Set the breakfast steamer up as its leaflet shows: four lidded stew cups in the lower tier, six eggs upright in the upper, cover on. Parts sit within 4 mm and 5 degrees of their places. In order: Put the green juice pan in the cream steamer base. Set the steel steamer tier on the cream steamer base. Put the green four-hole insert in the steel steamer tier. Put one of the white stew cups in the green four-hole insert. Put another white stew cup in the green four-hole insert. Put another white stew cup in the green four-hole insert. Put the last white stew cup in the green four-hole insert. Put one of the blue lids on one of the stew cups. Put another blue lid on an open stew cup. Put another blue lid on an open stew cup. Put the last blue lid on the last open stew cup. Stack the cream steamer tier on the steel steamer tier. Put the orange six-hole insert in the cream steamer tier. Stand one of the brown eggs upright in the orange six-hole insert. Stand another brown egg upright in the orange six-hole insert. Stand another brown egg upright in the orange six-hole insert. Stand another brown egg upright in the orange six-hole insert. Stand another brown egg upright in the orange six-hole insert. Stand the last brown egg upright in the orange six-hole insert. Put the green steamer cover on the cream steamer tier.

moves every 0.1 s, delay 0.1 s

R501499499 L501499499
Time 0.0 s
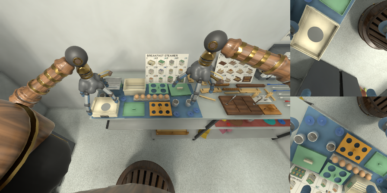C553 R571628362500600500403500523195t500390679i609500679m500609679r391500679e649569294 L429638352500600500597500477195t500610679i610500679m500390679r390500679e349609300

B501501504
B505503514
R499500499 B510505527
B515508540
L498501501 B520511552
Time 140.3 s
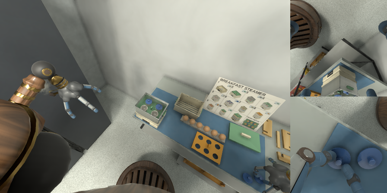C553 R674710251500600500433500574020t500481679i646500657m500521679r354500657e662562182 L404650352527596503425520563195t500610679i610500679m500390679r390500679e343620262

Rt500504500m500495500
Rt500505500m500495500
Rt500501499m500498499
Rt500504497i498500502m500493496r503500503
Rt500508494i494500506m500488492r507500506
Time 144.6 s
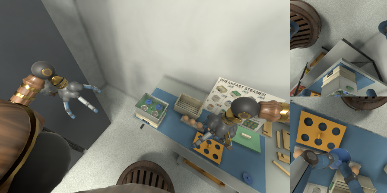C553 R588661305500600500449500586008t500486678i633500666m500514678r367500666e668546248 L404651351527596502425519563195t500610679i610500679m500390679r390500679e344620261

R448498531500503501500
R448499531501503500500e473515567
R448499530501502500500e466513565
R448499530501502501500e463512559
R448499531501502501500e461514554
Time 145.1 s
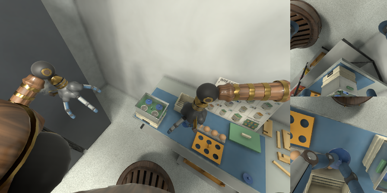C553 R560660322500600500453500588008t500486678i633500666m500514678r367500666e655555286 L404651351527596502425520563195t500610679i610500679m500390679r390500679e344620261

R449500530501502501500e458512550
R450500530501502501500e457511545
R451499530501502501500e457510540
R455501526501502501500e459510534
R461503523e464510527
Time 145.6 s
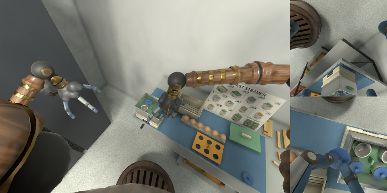C553 R530661341500600500457500590008t500486678i633500666m500514678r367500666e627562316 L405651351527596502425520563195t500610679i610500679m500390679r390500679e344620260

R469508519501501501500e469512521
R476512514e475514516
R486513509501501501500e485511509
R494513503
R499508500
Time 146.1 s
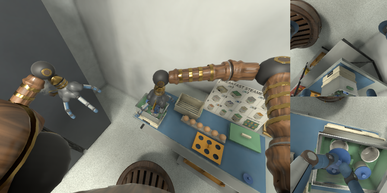C553 R518667348499600500459500591008t500486678i633500666m500514678r367500666e616568324 L405651351527596502425520563195t500610679i610500679m500390679r390500679e344620260

R501502499501500500500
hold
hold
hold
hold
hold
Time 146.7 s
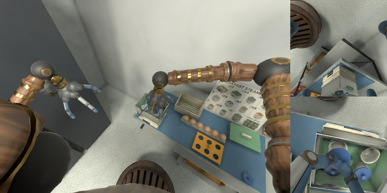C553 R518668349499600501459499591008t500486678i633500666m500514678r367500666e616568324 L405651351527596503425520563195t500610679i610500679m500390679r390500679e344620260

R502500498
hold
R501499498
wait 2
R501505499500501501500
R501511499499502501500
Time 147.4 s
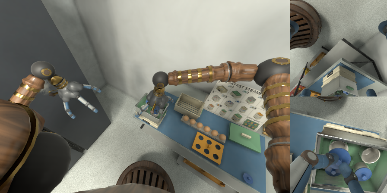C553 R518668348499600501459499591008t500486678i633500666m500514678r367500666e616568324 L405651351527596503425520563195t500610679i610500679m500390679r390500679e344620261

R501514498
R500513498
R501511499
R501509499
R501507498
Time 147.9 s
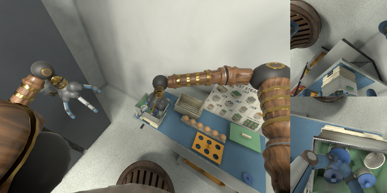C553 R518674348499600500461500592008t500486678i633500666m500514678r367500666e616573324 L405651351527596503425520563195t500610679i610500679m500390679r390500679e344620260

R501505498
R501503499e499498501
R501502499e499498501
R500501499
R500502498
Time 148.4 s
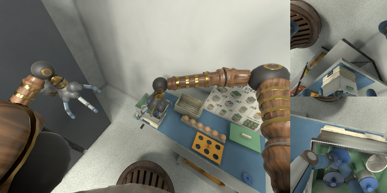C553 R518678348499600500461499592008t500486678i633500666m500514678r367500666e615575324 L405651351527596503425520563195t500610679i610500679m500390679r390500679e344620260

R501502499
R501502499
hold
hold
hold
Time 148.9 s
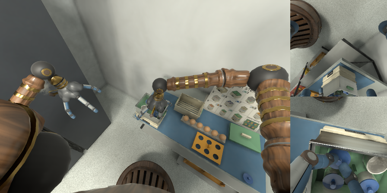C553 R518679348499600500461500592008t500486678i633500666m500514678r367500666e615575324 L405651351527596503425520563195t500610679i610500679m500390679r390500679e344620260

Rt500504498i502500499m500494497r498500499
Rt500501500i499500500m500499500r499500500
Rt500499500i499500500m500501500r501500500
Rt500498500i499500500m500502500
Rt500498499m500502499r501500500
hold
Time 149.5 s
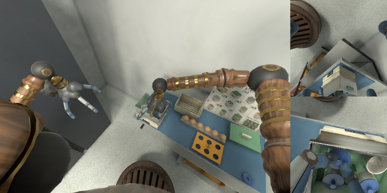C553 R518679348499600500461499592012t500484678i632500666m500516678r367500666e615575324 L405651351527596503425520563195t500610679i610500679m500390679r390500679e344620261

Rt500499500i501500500m500502500r499500500
Rt500498501i507500496m500502501r495500498
Ri506500497m500502501r495500497
Rt500498501i505500497m500502501r494500496
Ri505500497r493500495
Ri505500496
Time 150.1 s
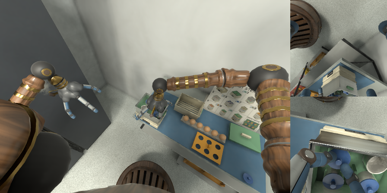C553 R518679348499600500461499592018t500481679i639500662m500519678r360500662e615575324 L405651351527596503425520563195t500610679i610500679m500390679r390500679e344620260

Ri505500496r495500496
R501493498t500497500m500503500r498500498
R501481498
R509472494i501500499
R522468486e522477488
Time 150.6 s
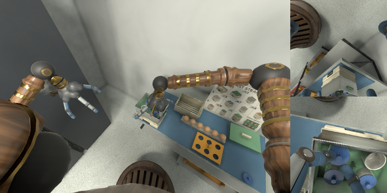C553 R518673348498600500461499592023t500478679i645500658m500521679r355500658e616573324 L405651351527596502425520563195t500610679i610500679m500390679r390500679e344620260

R537474479e534479479
R548485473500499500500e544484469
R555494470e545489463
R557498469e545491458
R556499469e545490453
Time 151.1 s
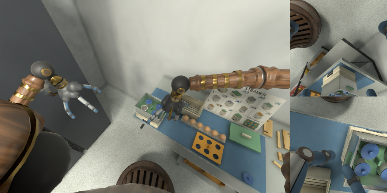C553 R541664335498600501460498591024t500478679i646500657m500522679r354500657e635563310 L405650351527596503425520563195t500610679i610500679m500390679r390500679e344620261

R555500469e540489451
R556500469499499499500e538487447
R556500469e535486443
R555500468e531484440
R555500467
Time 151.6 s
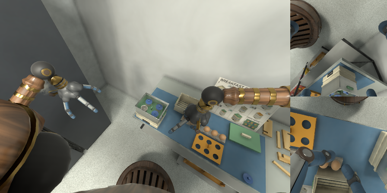C553 R571664319499600501459499591024t500478679i646500657m500522679r354500657e658557280 L404651351527596503425520563195t500610679i610500679m500390679r390500679e344620261

R554500466500499499500
R554500465e516482432
R553501465e510479432
R551502463499500500500e505481432
R550503462e500482433
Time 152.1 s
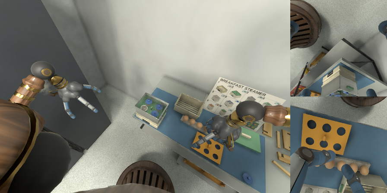C553 R600665300499600501457499590024t500478679i646500657m500522679r354500657e669547241 L404650351527596503425520563195t500610679i610500679m500390679r390500679e344620261

R550505461500499499500e495482437
R549507461
R549508460
R547511460499500499500
R546514460e487491456
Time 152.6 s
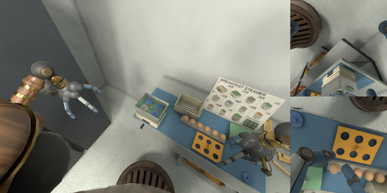C553 R627669279499600501456499590024t500478679i646500657m500522679r354500657e666538205 L404651351527596503425520563195t500610679i610500679m500390679r390500679e344620262

R545518461e487496462
R544523461500500499500e489503467
R539529464e493511474
R534535468
R526538475500499499500
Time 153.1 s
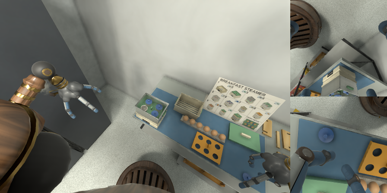C553 R651682258499600500456500590024t500478679i646500657m500522679r354500657e659539185 L404651352527596503425520563195t500610679i610500679m500390679r390500679e344620262

R517536484
R508531491
R503525495
R500516498
hold
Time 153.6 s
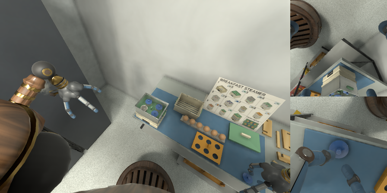C553 R657700252499600500455500589024t500478679i646500657m500522679r354500657e660553180 L404651352527596503425520563195t500610679i610500679m500390679r390500679e343620262

R499500499
hold
hold
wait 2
R499499501
hold
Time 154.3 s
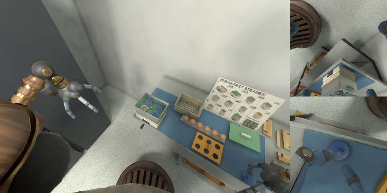C553 R657700252500600500455500589024t500478679i646500657m500522679r354500657e660554180 L404651352527596503425520563195t500610679i610500679m500390679r390500679e344620262

hold
R499500499
hold
R499501499
R499507499
R499515499
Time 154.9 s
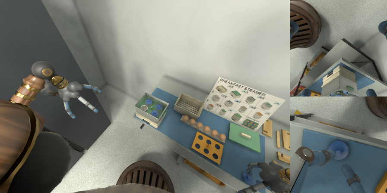C553 R657701252500600500455500589024t500478679i646500657m500522679r354500657e660555180 L404651352527596503425520563195t500610679i610500679m500390679r390500679e344620262

R500518499
R500517499
R500513499
R499509499
hold
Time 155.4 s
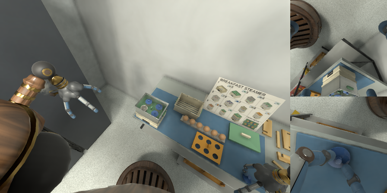C553 R657710252500600500455500589024t500478679i646500657m500522679r354500657e661563181 L404651352527596503425520563195t500610679i610500679m500390679r390500679e343620262

hold
hold
Rt500505500m500495500
R500500499
Rt500505500m500495500
Rt500505500m500495500
